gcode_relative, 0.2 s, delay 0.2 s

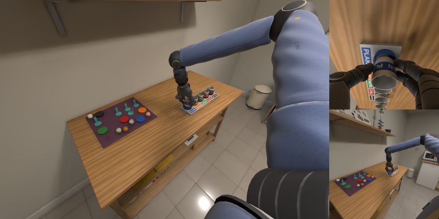R 743 -498 68, 11 -37 -92, 95 30 0, 44, tips 0 -33 176, 15 31 178, -15 35 179. Base. Head -24 40. Camera 134 -42 626, 70 -31 -64, -41 -91 0

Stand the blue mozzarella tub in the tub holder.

G91 G1 X0.0 Y0.7 Z-0.7 A0.0 B0.0 C0.0 S28.9
M100 (index) 0.0 -1.4 0.0
